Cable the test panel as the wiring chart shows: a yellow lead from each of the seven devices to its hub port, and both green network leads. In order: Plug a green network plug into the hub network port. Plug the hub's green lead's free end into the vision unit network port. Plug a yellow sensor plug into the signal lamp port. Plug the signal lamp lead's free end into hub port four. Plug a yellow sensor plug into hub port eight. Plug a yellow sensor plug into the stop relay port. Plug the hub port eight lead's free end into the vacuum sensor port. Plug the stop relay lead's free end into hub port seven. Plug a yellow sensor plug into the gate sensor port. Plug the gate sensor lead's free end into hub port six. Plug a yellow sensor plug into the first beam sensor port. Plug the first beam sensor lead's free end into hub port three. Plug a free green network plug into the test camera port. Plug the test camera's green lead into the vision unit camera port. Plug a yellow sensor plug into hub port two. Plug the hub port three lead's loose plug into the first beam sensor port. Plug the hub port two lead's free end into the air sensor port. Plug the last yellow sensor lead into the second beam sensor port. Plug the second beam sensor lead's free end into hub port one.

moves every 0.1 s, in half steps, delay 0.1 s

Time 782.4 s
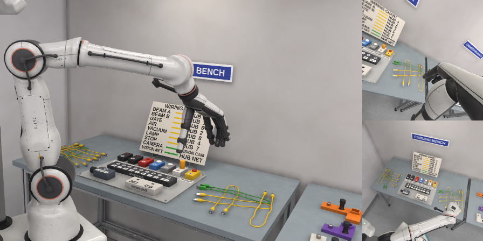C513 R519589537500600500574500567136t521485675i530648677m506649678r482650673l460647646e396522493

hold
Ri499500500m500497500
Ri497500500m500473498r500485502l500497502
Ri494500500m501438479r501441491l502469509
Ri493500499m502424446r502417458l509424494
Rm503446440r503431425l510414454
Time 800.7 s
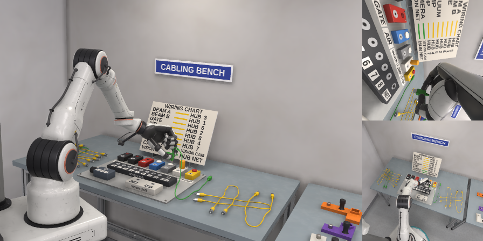C513 R500637638569560460550500586001t525550654i526581657m509564589r485561580l469559572e424528554

R490546499494500489500
R496536497
R501524496
R501518496t504520490i504481488m500500499r500501499
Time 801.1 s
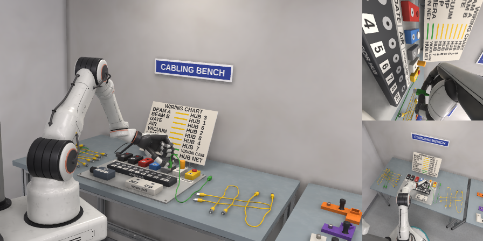C513 R499646639573553457551500586001t525550654i526581657m509564589r485561580l469559572e423536562

Rt503515493i503485491m500501498r500501498l500501498
Rt502511495i502489494m500501497r500501497
Rt502510496m500500499r500501499l500500499
Ri502490495m500500501l501499501
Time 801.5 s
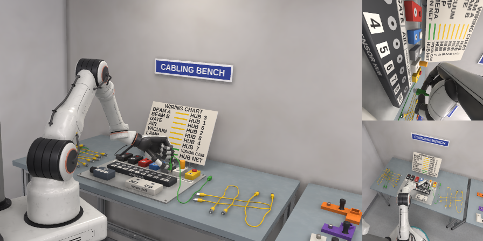C513 R499648639573553457551500586002t525549654i526581657m509565587r486562578l468560571e423537563

hold
hold
hold
R501498496m500499501r500499500
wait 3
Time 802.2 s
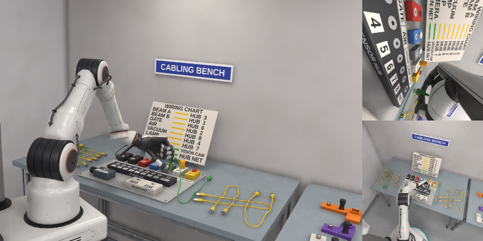C513 R499648638573554457551500586002t526549655i526581657m509564589r486561579l469559572e423537563

hold
R499502496
R499508496498500498500
R499514496
R499516496498498498500
R497516493498496498500
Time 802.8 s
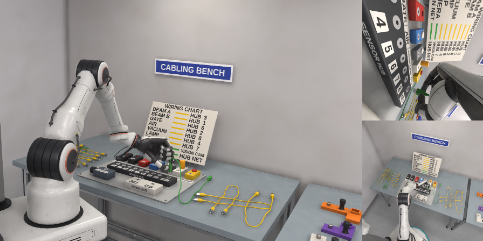C513 R499650638573552457551500586002t526549655i526581657m509564589r486561579l469559572e423538564

R497514495
R498512498
R500508498
R501506496
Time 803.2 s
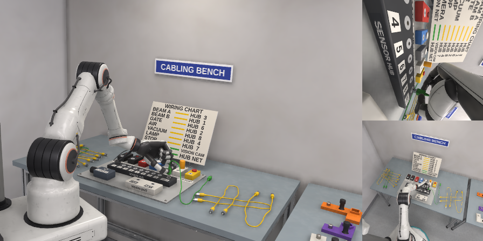C513 R498654638575551458549500587002t526549655i526581657m509564589r486561579l469559572e423540565

R501506496
R500508498
R500508498
R501508496t501512494i502488493
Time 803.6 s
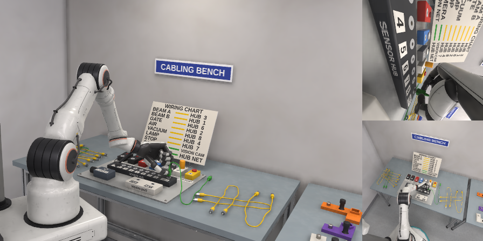C513 R499655638575551458549500587002t526549654i526581657m509564589r486561579l469559572e423541566

R501510496t502515493i503485492
R501510496t502517492i503483490
R501512494t503519491i504481489
R501514494t504522489i505479487
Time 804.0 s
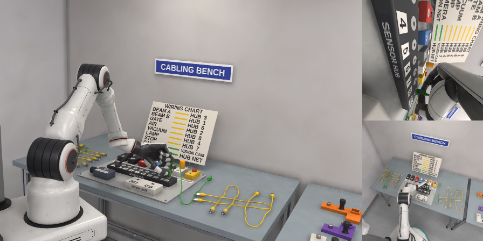C513 R499657638575552458549500587002t525549654i526581657m509564589r486561579l469559572e423542567

R501516494i505478487
R501516494
R501512494t504523489
R501514494498500500500
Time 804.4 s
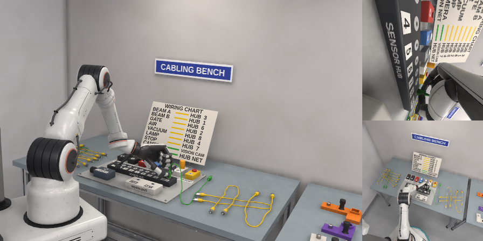C513 R499658638575552458549500587002t525549654i526581657m509564589r486561579l469559572e424543567

hold
Rt504522489
R503512492
Rt503517492i504483490
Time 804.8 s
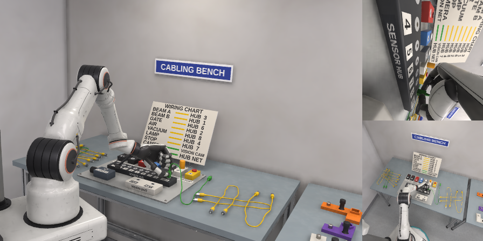C513 R498658638575552458549500587002t524550654i526581657m509564589r486561579l469559572e423543567

R503510492t501506497i501494497
Rt500499500i499500500
Rt501498500i498501500
Rt501498501i499502501
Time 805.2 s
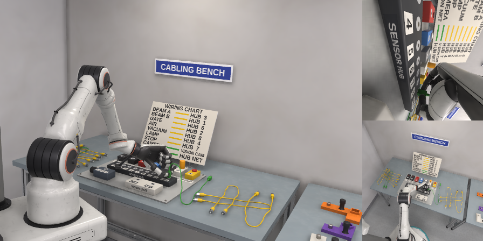C513 R499659638575552458549500587003t523548654i526582657m509564589r486561579l469559572e424543568

Rt500498500i499502500
Rt500494501i498507500m500499503r500499502l500499502
Rt500493500i498510499m500499508l501496504
Rt501496500i499507499m500497510r500497509l500499506
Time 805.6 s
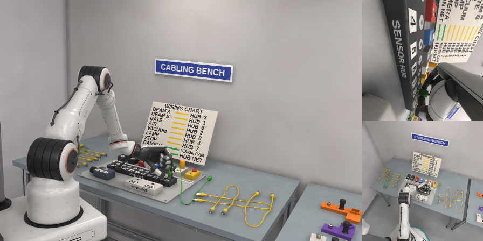C513 R499660637575551458549501587010t524544654i525587657m509563591r486560580l468559573e424544568

Rm500499510r500498506l502497506
Rm499500508r500496506l501499507
R500496498i500499500r500498505l501499506
R500494498
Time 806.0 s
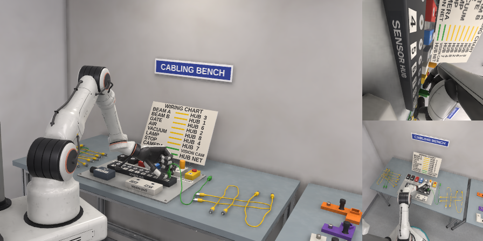C513 R499660637575551458549501587014t524541654i524592656m509561603r486556588l469555581e424544568

R500492498m500500502r500500503l501500502
R498494498r500501502l501500501
R496492499r500501502
R492490503
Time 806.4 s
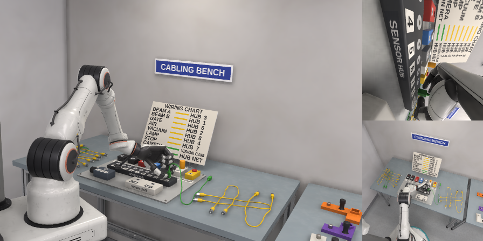C513 R499659638575551457549501587014t524541654i524592656m509561605r486556592l470555584e424543567

R485482506
R478474509
R476458511
R478442509
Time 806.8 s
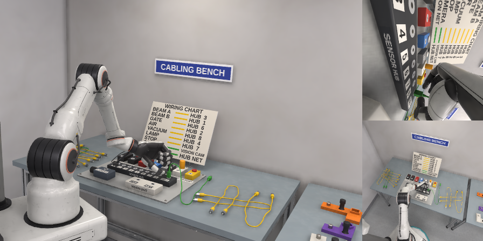C513 R495654640575551458549500587014t524541654i524592656m509561605r486557593l470555584e422542567

R489424504
R501414496
R527414482
R554422465
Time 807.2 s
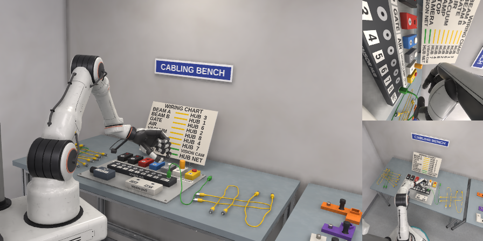C513 R494638640575551458549500587014t524541654i524592656m509561605r486557593l470555584e420534561

R582436451
R596450441
R604464437
R607472435
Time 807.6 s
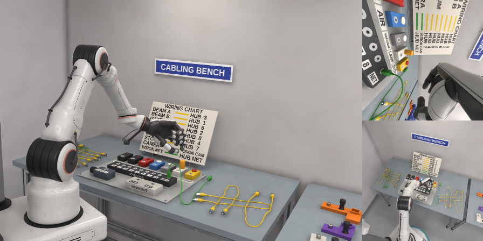C513 R512625630575551458549501587014t524541654i524592656m509561605r486557593l470555584e425525550

R609478435
R607478435
R602478436
R594480441
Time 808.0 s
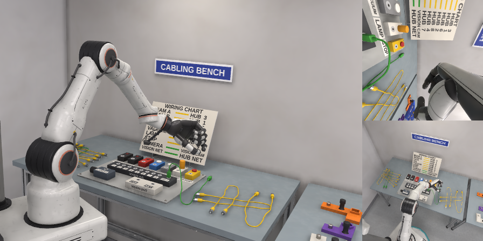C513 R535621616574551457549501587014t524541654i524592656m509561605r486557593l470555584e433521541

R571484456
R547490471
R520494487
R505496495
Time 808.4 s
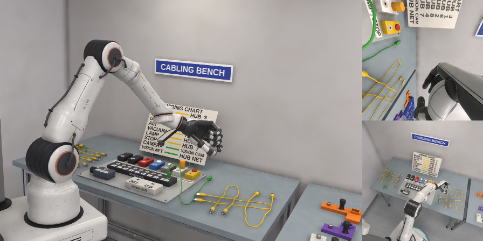C513 R549618607574551457549501587014t524541654i524592656m509561605r486557593l470555584e438520536

hold
hold
hold
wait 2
R500500500
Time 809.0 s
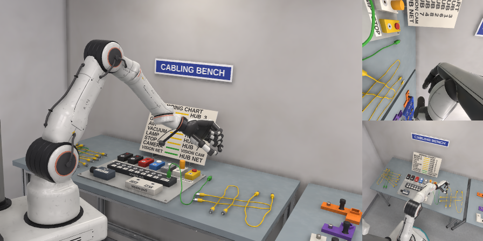C513 R549618607575551457549501587014t524541654i524592656m509561605r486557593l470555584e439520536

hold
hold
hold
R498500500506504501500t499494500i499506500
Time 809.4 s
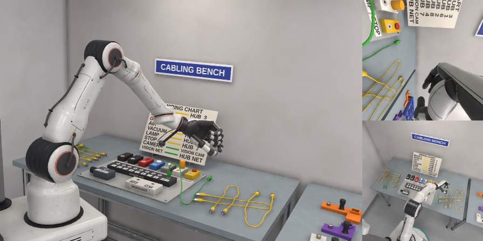C513 R549619608575551457549501587014t524541654i524592656m509561605r486557593l470555584e439520536

R499502504512508502500t498489504i498511504
R501506510518512505500t495485513i497516514
R502510516525518508500t498486520i498514519
R501514522533524511500
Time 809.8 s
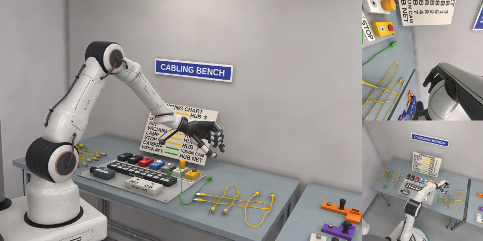C513 R549620610570557458555493583035t521528664i522607667m509561606r486557593l470555584e439521538

R500516528539528512500t501497507
R500518530545530513500t500496502i500500501
R502520531545530513500t500498500
R502520529544532515500t500501500
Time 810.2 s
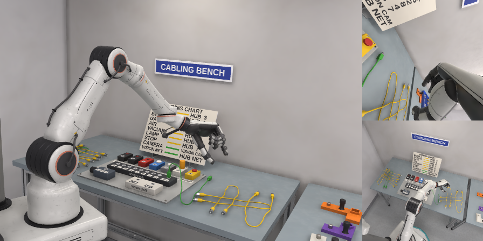C513 R549625616555575464573477564045t521520676i521612676m509561606r486557593l470555584e441525542

R500520530544532515500t500501500
R500518530545530513500
R500520530545530513500
R502520529545532513500
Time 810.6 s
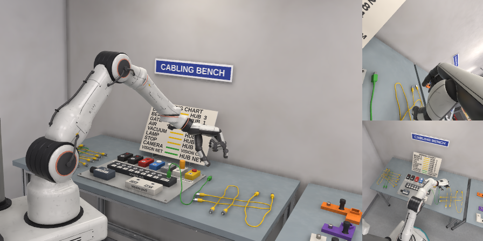C513 R548631624540590481588469535045t521521675i521612676m509561606r486557593l470555584e444529546

R502520529545532513500
R500520528545530513500
R498522528544530515500
R500522530544532515500
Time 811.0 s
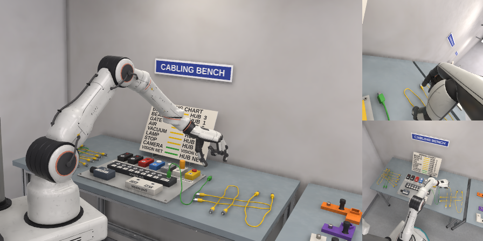C513 R548637633528596505596472502045t521521675i521612676m509561606r486557593l470555584e446533549

R500522528543530512500
R500520528543530512500
R498522526543528512500
R500524526537524511500
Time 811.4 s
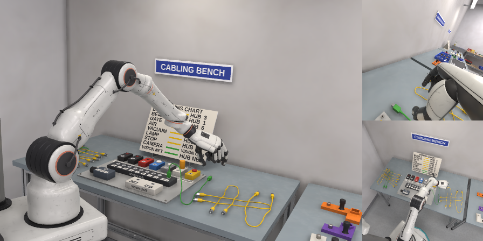C513 R548642641523593530595486472045t521521675i521612676m509561606r486557593l470555584e449537552

R501530522529520510500
R501536518521516507500
R502538512514510504500
R503536508508504501500
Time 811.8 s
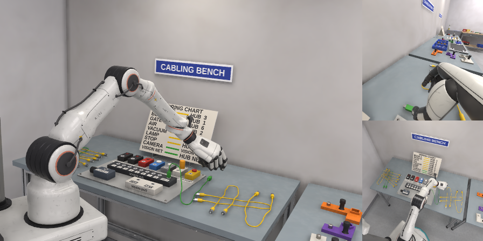C513 R548649647522587545590499457045t521521675i521612676m509561606r486557593l470555584e451541555

R503530507
R502522502
R500514500
hold
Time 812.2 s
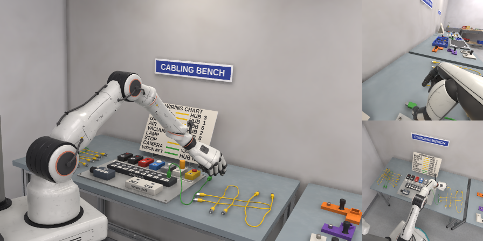C513 R549655649523586547590500456045t521521675i521612676m509561606r486557593l470555584e452546558

hold
R500498498
hold
R500500498
R504504503
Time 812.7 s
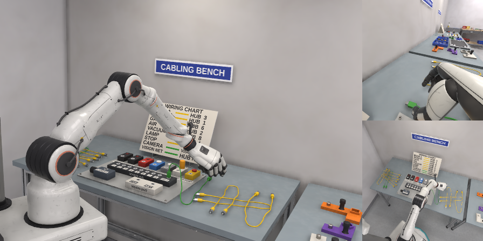C513 R549656649523586547590500457045t521521675i521612676m509561606r486557593l470555584e453547558

R507514509500498500500
R510524516500496500500
R512532518500496502500
R510530514
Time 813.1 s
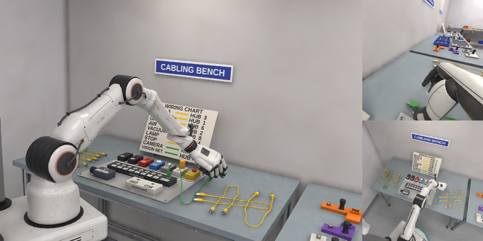C513 R550659651522586546591500458045t521521675i521612676m509561606r486557593l470555584e454550560

R507524505
R508516497
R513508492
R518502488
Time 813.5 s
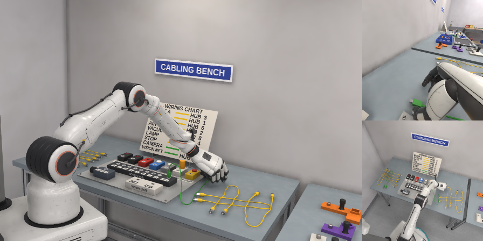C513 R552665653521586547591501459045t521521675i521612676m509561606r486557593l470555584e456556562

R522500487
R522500487
R522500487
R518500488t499501499
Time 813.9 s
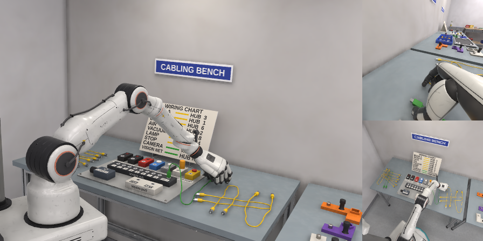C513 R556666651521586547591500459045t522521676i521611676m509561606r486557593l470555584e458557561

R513500492
Rt498502499
Rt497501500i500502500
Rt497501500
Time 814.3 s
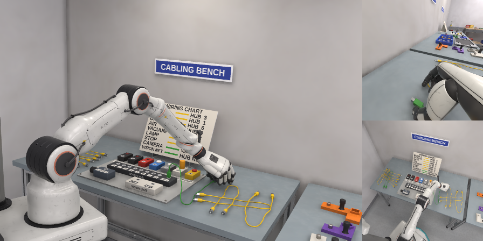C513 R559666650521586547591500459043t521522675i521611676m509561606r486557593l470555584e460558560

Rt498502500
Rt501501499i500497495
R498494498t502504493i501491484
R496488497t502509485i502488481
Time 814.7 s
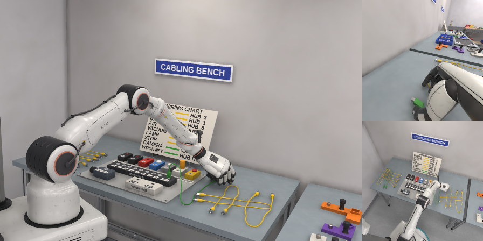C513 R559666650521586547591501459041t521523674i522610673m509561606r486557593l470555584e460558560

R494478501t502508482i502490487
R490476501500502498500t501505487i501490495
R488484498500506500500t501507494i500494499
R486494498500510500500t501509499i501495500
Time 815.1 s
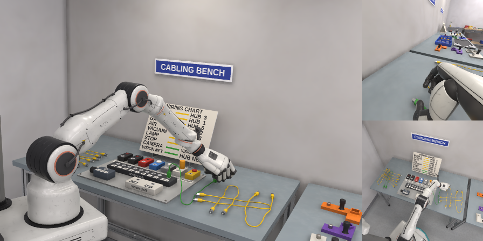C513 R558662650522586547591500457024t523533655i524595656m509561606r486557593l470555584e458556560

R486498498500512500500t501508500i500496500
R486500498500510500500t501505500
R486502498500510500500t500496499i501496499m500500499
R486502498500512500500t500498500i500499500m500501500
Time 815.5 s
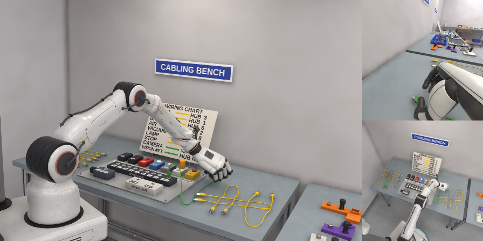C513 R555662650525586545587500450013t524542655i524591657m509561605r486557593l470555584e456556561

R486500498500512500500i500499500
R486500496500512500500t500504499i500498499m500500499r500500499l500500499
R486500498500510500500t500504500i499500500m500500501r500500501l500500501
R488500498500510500500i500501500m500500501
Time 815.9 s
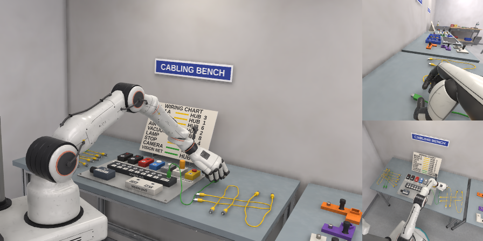C513 R553663650529586542582500443013t524541654i525589656m509562604r486557593l470555584e455557563

R492500497500508500500l500500501
R494500497500506500500
hold
hold
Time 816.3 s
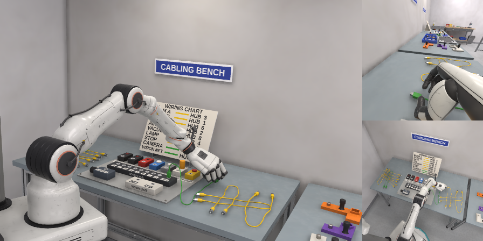C513 R551663650532586541579500438012t524543655i525591657m509562606r486557594l470555585e453558565

Ri500499500
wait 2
R504504503
R507512507
R511522510
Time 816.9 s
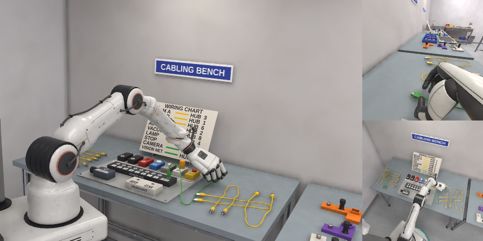C513 R552664650532586541579500438012t524543655i525591657m509562606r486557594l470555585e454559565

R510524512500502500500
R507526507
R504520503
R500512498
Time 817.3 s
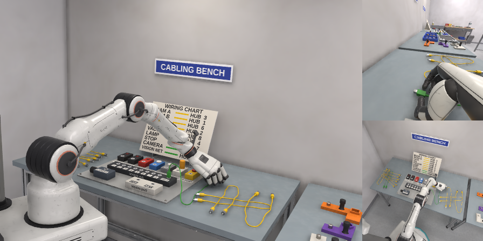C513 R554670653532586540578500438012t524543655i525591657m509562606r486557594l470555585e455567568

R501508496
hold
hold
Rt500502500i500498500
Rt500504500i500495500
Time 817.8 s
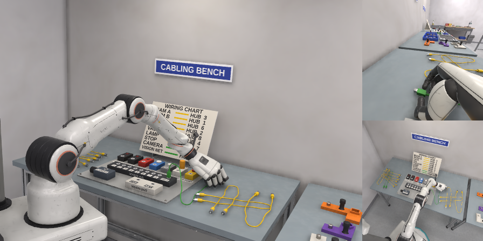C513 R554671653532586540578500438012t524543655i525590656m509562606r486557594l470555585e455568568

hold
Rt499503500i500496500
Rt499503500i500496500
Ri500496500
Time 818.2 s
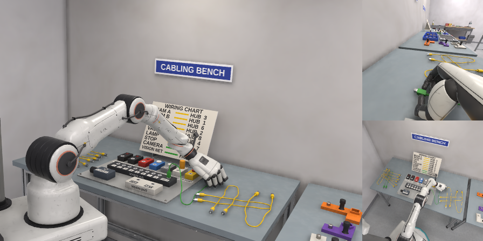C513 R554671653532586540578500438005t525547654i525586656m509562605r486557594l470555585e455568568

Rt500503500i501495500
Rt500499500i500500501
Rt500501499i500499499m500500499r500500499l501500499
Rt500503498i500497498m500500496r500500496l501501496
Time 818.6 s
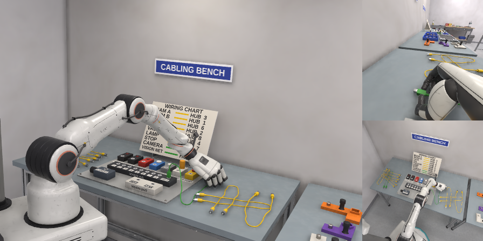C513 R554671653532586540578500438003t525548654i526583657m509562605r486557594l470555585e455568568

Rt500505498i500495498m500499495
Ri501496498m500500495r500500496l501501496
Rt500505499i501495499m500500495r500500496l501501496
Ri501495498m500500496r500500496
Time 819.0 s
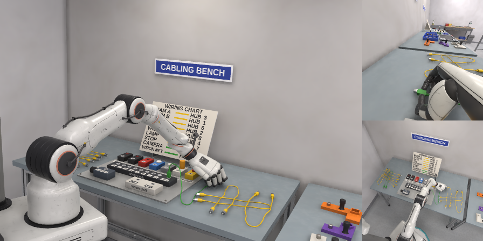C513 R554671653532586540578500438002t525549653i526582656m509561600r486557589l470557581e455568568

Rt500505499m500500496r500501496l500500497
Rt500508498i501493497m500500496r500501496l500500497
R498498498t501515494i502486493m500501496l500501497
R498494498t502522489i504479488m500501497r499501497
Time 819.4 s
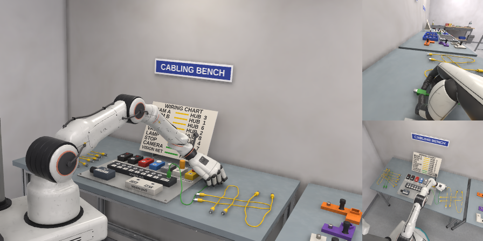C513 R554671653532586540578500438001t525550654i526582656m509562594r487558584l470557576e455568568

R500480498t503522489m500501497l500501498
R498464498t503519491i504481490m500501497r499501497l500501497
R495444495496496499500t502515494i502485492m500501497r500501497l500501497
R485432490490492499500t501510496i501489495m500501497r500502498
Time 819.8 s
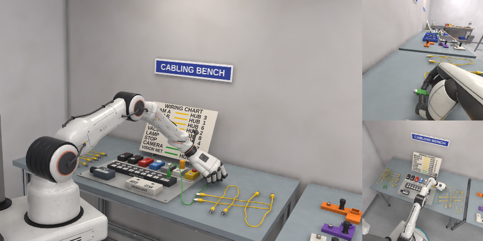C513 R553666652532586540578500438001t525550654i526581657m509563590r486558581l469559573e455566567

R474418484482486495500t501512495i502488494l500501499
R462414480475482494500t502514494i503486493m500501500r499502499
R449418474466476495500t502516493i503484491m500500501
R440428469458468494500t503519491i504482489
